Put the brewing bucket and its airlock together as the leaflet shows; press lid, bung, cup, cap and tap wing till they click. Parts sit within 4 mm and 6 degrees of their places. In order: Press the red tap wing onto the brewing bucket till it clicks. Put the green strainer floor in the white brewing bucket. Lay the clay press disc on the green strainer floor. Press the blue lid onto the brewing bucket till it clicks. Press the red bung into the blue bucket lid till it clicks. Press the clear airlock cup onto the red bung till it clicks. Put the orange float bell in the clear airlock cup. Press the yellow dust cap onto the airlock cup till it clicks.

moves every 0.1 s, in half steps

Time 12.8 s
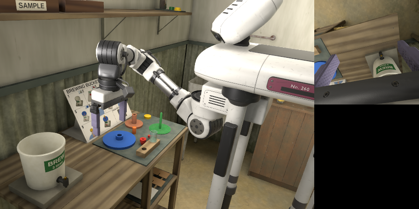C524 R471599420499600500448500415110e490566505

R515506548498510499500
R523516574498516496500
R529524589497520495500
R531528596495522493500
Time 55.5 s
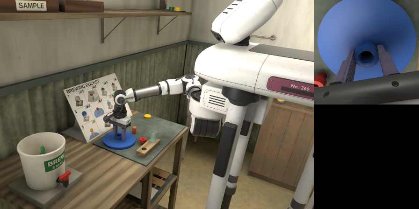C524 R464679535500600500413500549039e551601546

R500498500500500500490
R500500500500500500490
R500500500500500500490
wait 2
R500474500
R497448495
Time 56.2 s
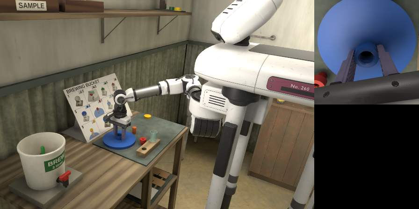C524 R464677535500600500413500549039e552600545

R486424479
R473414460
R461414446
R456422437
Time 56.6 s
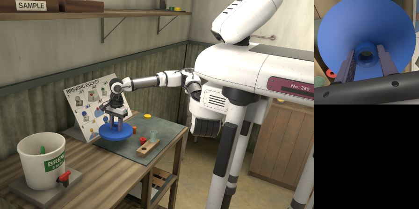C524 R459659527500600500413500549039e547591544

R451428430
R448432428
R446436426
R446440426
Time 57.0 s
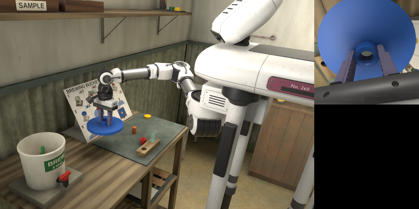C524 R448645512500600500413500549039e533583540

R446444424
R444446422
R443448421
R441452420
